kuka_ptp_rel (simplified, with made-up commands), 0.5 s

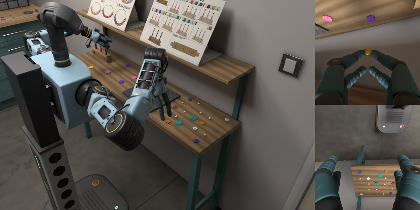R joints 64 111 -28 136 125 -108 -54, 251 -348 1072, 0 0 -100, 0 100 0, 112, tips 19 -66 131, 19 66 131, -19 66 131, -19 -66 131. L joints 83 90 -85 85 -51 41 42, 566 492 993, 77 -35 -54, 41 91 -1, 9, tips 18 13 131, 19 -12 131, -19 -10 129, -19 10 129. Torso joints 636. Base. Camera -315 -1003 1706, 54 61 -58, 75 -66 1

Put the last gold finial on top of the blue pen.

R: PTP_REL {A1 0.04, A2 0.10, A3 -0.13, A4 -0.05, A5 -0.03, A6 0.05, A7 -0.15}
L: PTP_REL {A1 0.02, A2 0.01, A3 0.02, A4 0.10, A5 -0.13, A6 -0.03, A7 0.14}
L: GRIP(0.0)
SET_base({forward -5.5, left 98.5, turn_left 0.22})
